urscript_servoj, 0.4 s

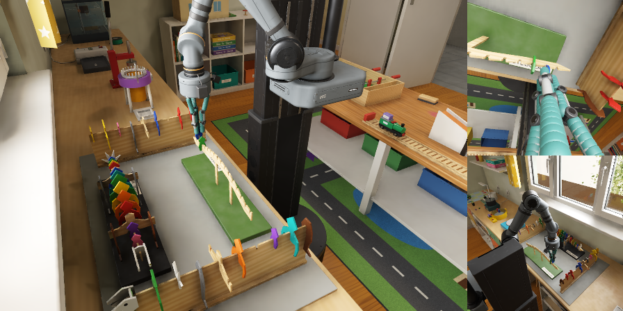R joints 75 42 27 133 -8 23 -91, -25 -395 170, -1 1 -100, -50 -87 0, 9. Torso joints 797. Base. Camera 898 -714 710, -74 37 -56, 44 90 0
servoj([1.3021, 0.7353, 0.4771, 2.3186, -0.1387, 0.4046, -1.5820])
rq_move(238)
set_torso([0.797])
set_base([0.000, 0.000, 0.0000])

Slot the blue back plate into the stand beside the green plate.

servoj([1.2850, 0.7606, 0.5760, 2.3227, -0.1206, 0.2809, -1.5429])
rq_move(255)
